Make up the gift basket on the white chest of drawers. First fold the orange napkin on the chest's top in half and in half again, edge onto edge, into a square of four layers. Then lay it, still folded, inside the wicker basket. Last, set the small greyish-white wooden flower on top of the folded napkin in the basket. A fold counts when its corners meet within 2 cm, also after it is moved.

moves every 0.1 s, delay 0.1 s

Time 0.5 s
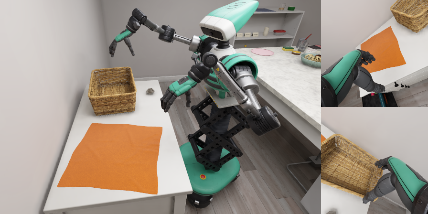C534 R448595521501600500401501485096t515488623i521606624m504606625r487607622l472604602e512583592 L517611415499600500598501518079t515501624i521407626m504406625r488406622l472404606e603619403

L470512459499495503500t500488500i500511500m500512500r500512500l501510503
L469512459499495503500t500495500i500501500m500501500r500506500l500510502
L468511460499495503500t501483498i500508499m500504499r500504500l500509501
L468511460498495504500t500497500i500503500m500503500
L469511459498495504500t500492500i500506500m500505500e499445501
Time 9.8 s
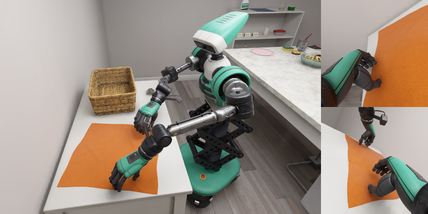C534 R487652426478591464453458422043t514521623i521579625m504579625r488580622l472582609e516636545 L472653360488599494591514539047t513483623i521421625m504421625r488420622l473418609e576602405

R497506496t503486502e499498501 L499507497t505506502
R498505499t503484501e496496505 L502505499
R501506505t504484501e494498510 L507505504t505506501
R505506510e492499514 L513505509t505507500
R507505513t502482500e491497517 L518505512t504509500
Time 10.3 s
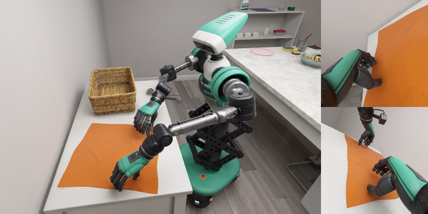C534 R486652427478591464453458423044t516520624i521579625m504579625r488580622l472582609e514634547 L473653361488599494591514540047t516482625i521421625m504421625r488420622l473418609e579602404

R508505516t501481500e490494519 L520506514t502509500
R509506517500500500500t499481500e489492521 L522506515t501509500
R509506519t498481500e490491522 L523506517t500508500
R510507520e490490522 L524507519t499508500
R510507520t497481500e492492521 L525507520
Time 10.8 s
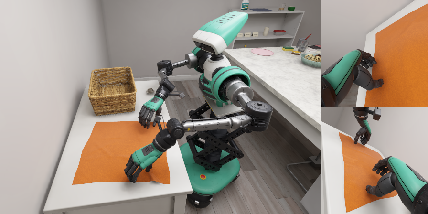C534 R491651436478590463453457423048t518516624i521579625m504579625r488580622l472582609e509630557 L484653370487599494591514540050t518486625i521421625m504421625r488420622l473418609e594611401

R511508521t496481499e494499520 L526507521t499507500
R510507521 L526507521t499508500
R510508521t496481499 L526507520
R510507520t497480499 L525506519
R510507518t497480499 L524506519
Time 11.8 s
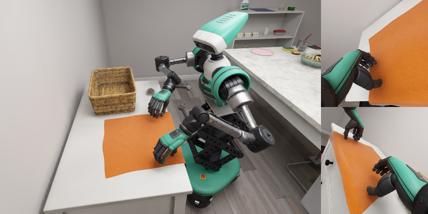C534 R501651455478590463453457423049t514515624i521579625m504579625r488580622l472582609e504629575 L508653390487599494591515539048t514484624i521421625m504421625r488420622l473418609e610649409

R502498504t499482499 L505497504
R499490501501501500500 L501488501
R497481499501503499500t500490499 L498478500500500500500t500501500
R493478497502506498500t501506500 L496478500501501499500t500494500
R489488496505511496500t501513501 L493487499501503498500t500492500
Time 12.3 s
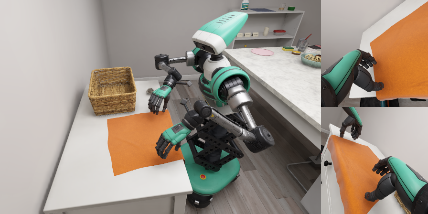C534 R501646457478591466449459424065t514499623i521579625m504579625r488580622l472582609e504626576 L510647392488599494591513539058t515493625i521421625m504421625r488420622l473418609e610649408

R485497494506514494500t501513501 L491497498501504498500
R484501493507515493500 L489500497501504498500
R483501494506516493500t500504500e505487475 L489500498501504498500
R483501494506516493500t500502500e506480477 L490500499501504498500
R483502494505516492500e508475478 L490501499502505498500
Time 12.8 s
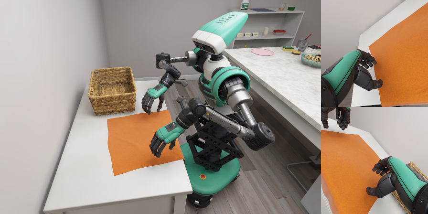C534 R492645454483597482426475437051t515513624i521579625m504579625r488580622l472582609e506619564 L504645391492600497594508533051t515486625i521421625m504421625r488420622l473418609e605641404

R483502494505516492500e510474479 L489500498502505498500
R483502495504516492500e512474477 L490500498501504498500
R483503495504516492500e513483476 L490501499501504497500
R484501495503514492500 L491500499501504498500
R487502496502511494500 L493501499500503499500
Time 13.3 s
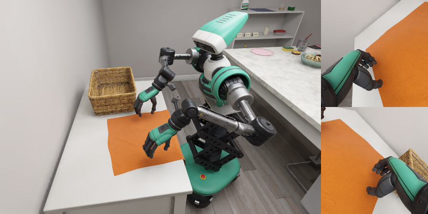C534 R483646451495600495408493461050t515514624i521579625m504579625r488580622l472582609e512607551 L499645390497600501597503525051t515486625i521421625m504421625r488420622l473418609e602631402

R492500498501507497500 L495500499500501499500
R498500500500503499500 L498499500
hold
R500500500
hold
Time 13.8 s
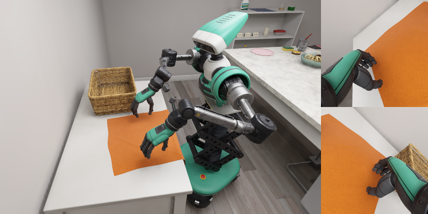C534 R481646451499600496405498469050t515514624i521579625m504579625r488580622l472582609e514607546 L497645390498600501597501523051t515486625i521421625m504421625r488420622l473418609e601627401

hold
R499508505 L501508506500498500500
R497515509501499500500 L501515512500497500500
R497517508 L500517510500497500500
R499515504 L500516505
R499515502 L501516502
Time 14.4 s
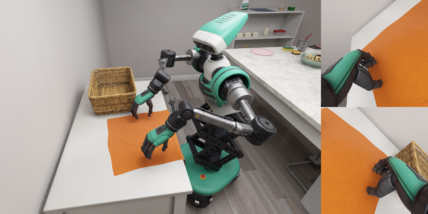C534 R480651453499600497405498468050t515514624i521579625m504579625r488580622l472582609e513610548 L497650393498600501596502526051t515486625i521421625m504421625r488420622l473418609e602630402

R500514500 L501514500
R501509500 L500508500
hold
Lt500501500
hold
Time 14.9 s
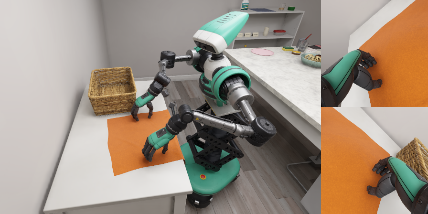C534 R480654454499600497405498468048t515516624i521579625m504579625r488580622l472582609e512612549 L498654394498600501596502527049t515485624i521421625m504421625r488420622l473418609e603632402

Rt500501501i500497500m500498500r500497500l500497500 Lt500498500i500503500m500502500r500503500l500503500
Rt500504500i500495500m500495500r500495500l500494500 L499507498t500496500i500505500m500504500r500505500l500505500
Ri500495500r500495500 L499508498t501496500i500505500m500504500r500505500l500505500
R498509499i500495500m500495500r500495500l500495500 Lt500496501i500505500m500504501r500505500l500505500
Rt500503500i500495500m500496500r500495500l500495500 Lt500496501i500505500m500504501r500505500l500505500
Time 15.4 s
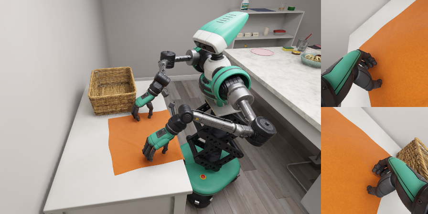C534 R480654454500600497405499468043t515517624i521575625m504575625r488575622l472577609e512612549 L498654394498600501596501527045t515484624i521425626m504424625r488424622l472422609e602632402

Ri500495500m500496500r500495500l500495500 Lt500496500i500505500m500505500r500505500l500505500
Rt500504501i500495500m500496501r500495500l500495500 Lt500495500i500505500m500506500r500505500l500505500
Ri500495500m500496501r500495500l500495500 L498509498t500494500i500506500m500506500r500505500l500505500
Rt500505500i500495500m500496500r500495500l500495500 Li500506500m500505500r500505500l500505500
Rt500506500i500495500m500495500r500495500l500495500 Lt501493500i500506500m500506500r500505500l500505500
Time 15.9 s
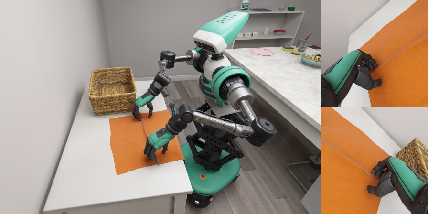C534 R480654454500600497405498468035t515518624i521567625m504569625r488568622l472569609e512612549 L498654394498600501596501527036t514483625i521433626m504432626r488432622l472430609e602632402

Ri500495500m500495500r500495500l500495500 Lt501492500i500506500m500506500r500505500l500505500
Rt500506500i500495500m500495500r500495500l500495500 Li500506500m500506500r500505500l500505500
Rt500507500i500495500m500495500r500495500l500495500 Lt501491500i500506500m500506500r500505500l500505500
Rt500508500i500495500m500495500r500495500l500495500 Lt501490500i500506500m500506500r500505500l500505500
Ri500494500m500495500r500495500l500495500 Lt501489499i500506499m500506499r500505500l500505500
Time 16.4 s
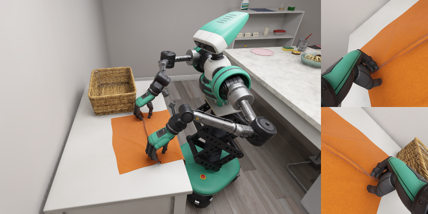C534 R481654454500600497405499468027t515519625i521560626m504562625r488560622l472561609e512612549 L498654394498600501596501527026t514482625i521442626m504441626r488440622l472438609e602632402

Rt500506500i500494500m500495500r500494500l501495500 Lt501487499i500507500m500506500r500505500l500505500
R496510498t500504500i500494500m500495500r500494500l501495500 Lt501486499i500506500m500505500r500505500l500505500
Rt500504499i500494499m500495500r500494500l500495500 Li500505499m500505500r500506500l501506500
Ri500494498m500495500r500494500l500495500 Lt500487499i500504499m500506500r500506500l501506500
Rm500495500l500496500 Lt500488499r500505500
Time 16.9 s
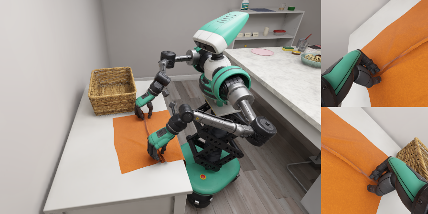C534 R481654454500600497405499468018t515519625i521551626m504554625r488551622l472553609e512612549 L498654394498600501596501527010t515475626i521451625m504449626r488448622l472446609e602632402

Rm500495500 Lt500488499
Rt500513499m500500499 Lt501488499
Rt502528494i499492497m500497498 Lt501488499
Rt504541487i498485493m500494496 Lt501488499
Rt504538484i498483492m501491496 Lt500488498m500500499
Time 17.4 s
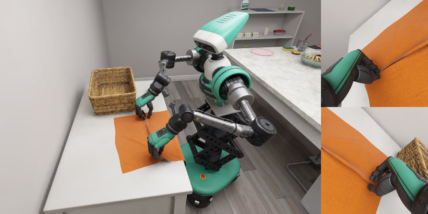C534 R481655454500600497405499468004t515527624i521545624m504548624r488547622l472549609e512612549 L498654394498600501596502527000t515466626i521453625m504453626r488453622l473451609e602633402

Ri497482490m501492496 Lt501488497i499504499m500502499
Rt504531485m500491496 Lt502474490i498512495m500506496
Lt504462481i497519491m501510494
Rt504531485 Lt506457476i498522488m502511493
Rt504532485 Lt506458477m502510494
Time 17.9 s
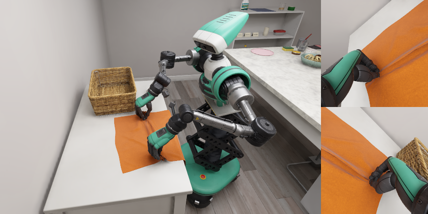C534 R480655454499600496405497468000t516536622i522546624m506545624r488547622l472549609e512612549 L498654394498600501596502527000t514462626i520451625m503454625r488453622l473451609e602633402

hold
hold
hold
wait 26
R497496498500500500500 L498497497
R496483497500500501500 L496484496500500500500
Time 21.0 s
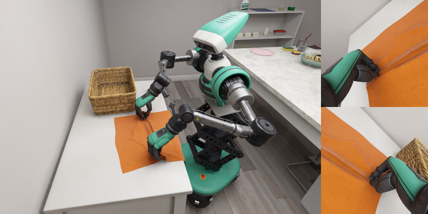C534 R480655454498600496405497468000t515536623i522546624m506545624r488547622l472549609e512612549 L498654394497600501596502527000t514460625i522450626m503453625r488453622l473451609e603633402

R492473495498500503500e503486498 L490473493499501504500i497523488
R490469494496500505500t504531484e504485496 L486469492498502506500
R488470492495500507500e505487495 L484470491498502508500
R487473490495500507500 L482473489498502509500
R487478490496500506500 L483479489498502507500
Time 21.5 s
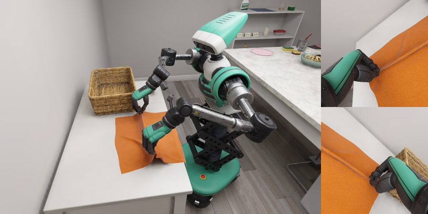C534 R475642450491599492406489469000t515537622i522547625m506546624r488547622l472549609e514606547 L492641390490600499596510525000t514460625i521450626m503453625r488453622l473451609e600624401

R489483493497500505500 L486484492499502506500
R494491497498500503500 L492490496
R499497499
L500500500
R500500500
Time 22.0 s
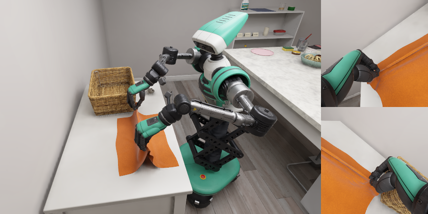C534 R471634447485598487407481469000t515537622i522547624m506546624r488547622l472549609e516604545 L486634387482598498596518522000t514460625i521450625m503453625r488453622l473451609e598617401

hold
hold
hold
L500500501499500500500
hold
L500500500
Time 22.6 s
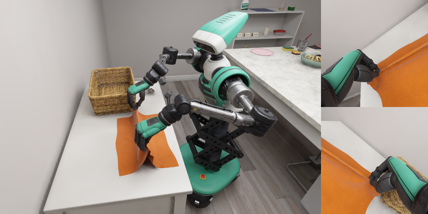C534 R471634447485598487407481469000t515538622i522547625m506546624r488547622l472549609e516604545 L486634387482598497596518522000t514460625i521450625m503453625r488453622l473451609e598617401

hold
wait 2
R494490499498500503500 L492489499499501504500
R487479498496500506500 L483478497499502507500
R483471498494499508500 L477470496498503509500e490475502
R481468498494499509500 L475468496498503510500
